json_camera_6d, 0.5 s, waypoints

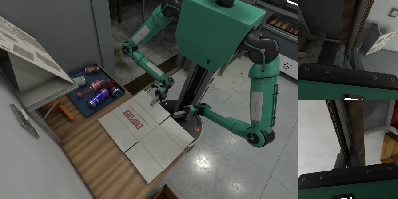R 21 36 1037, -55 74 -39, 7 50 86, 11. L 170 104 1033, -95 17 -25, 9 -61 -79, 18. Base. Camera 1667, 9 -60 -79
{"right": {"position": [0.021, 0.036, 1.037], "rotation": [-0.832, -0.448, 0.328, 0.068, 0.503, 0.861], "gripper": 0.011}, "left": {"position": [0.170, 0.104, 1.033], "rotation": [0.285, 0.775, -0.564, 0.093, -0.608, -0.789], "gripper": 0.018}, "base": [0.000, 0.000, 0.000]}

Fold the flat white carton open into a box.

{"right": {"position": [0.021, 0.037, 1.038], "rotation": [-0.834, -0.443, 0.328, 0.088, 0.479, 0.873], "gripper": 0.000}, "left": {"position": [0.158, 0.108, 1.022], "rotation": [0.278, 0.776, -0.566, 0.089, -0.608, -0.789], "gripper": 0.018}, "base": [0.000, 0.000, 0.000]}
